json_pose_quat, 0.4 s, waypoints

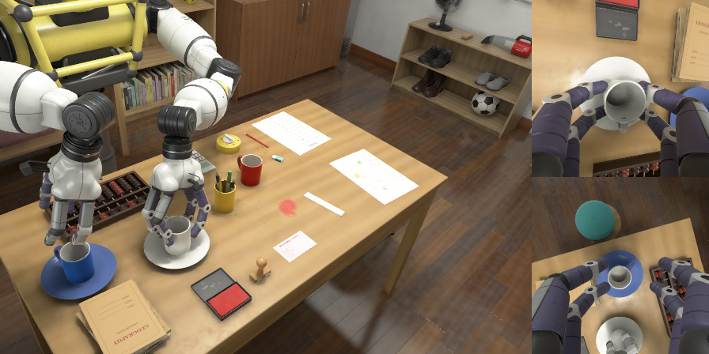R 791 -437 200, -15 -30 -94, -95 30 6, 104, tips 29 -36 235, 29 93 234, -29 81 235, -29 -36 235. L 873 -149 70, 24 -21 -95, -3 -98 21, 59, tips 30 47 234, 29 -38 234, -29 -37 234, -29 39 234. Camera 1669 -660 1020, -53 59 -61, 69 72 9
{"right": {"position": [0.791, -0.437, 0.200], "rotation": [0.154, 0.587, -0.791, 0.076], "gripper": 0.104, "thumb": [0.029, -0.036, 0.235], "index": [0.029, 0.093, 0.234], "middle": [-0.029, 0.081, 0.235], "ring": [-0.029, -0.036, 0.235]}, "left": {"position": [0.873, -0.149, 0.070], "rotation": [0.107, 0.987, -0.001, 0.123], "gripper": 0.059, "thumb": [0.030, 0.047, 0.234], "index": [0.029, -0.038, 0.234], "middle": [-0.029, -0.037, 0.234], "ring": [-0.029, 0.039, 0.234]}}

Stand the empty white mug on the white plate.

{"right": {"rotation": [0.154, 0.586, -0.792, 0.076], "thumb": [0.030, -0.036, 0.235], "middle": [-0.029, 0.081, 0.234]}, "left": {"position": [0.873, -0.150, 0.070], "gripper": 0.100, "thumb": [0.029, 0.069, 0.234], "index": [0.029, -0.065, 0.234], "middle": [-0.029, -0.063, 0.234], "ring": [-0.029, 0.064, 0.234]}}
